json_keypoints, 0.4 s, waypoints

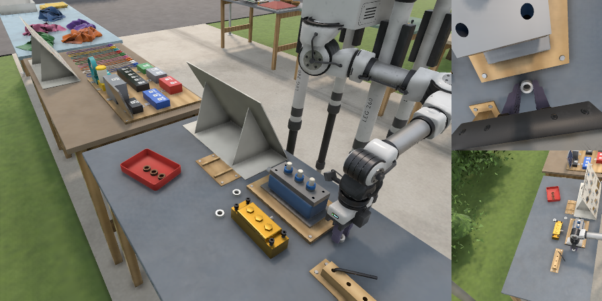R 501 363 15, 0 0 -100, -100 1 0, 25. Base. Camera 1037 599 639, -48 -66 -58, -81 58 0
{"arm": {"points": [501.2, 363.3, 135.5, 523.2, 363.3, 15.4, 478.2, 363.6, 15.6]}, "base": [0.0, 0.0, 0.000]}

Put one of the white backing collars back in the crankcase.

{"arm": {"points": [500.9, 362.2, 148.1, 519.1, 362.2, 28.0, 482.0, 362.4, 28.1]}, "base": [0.0, 0.1, 0.000]}
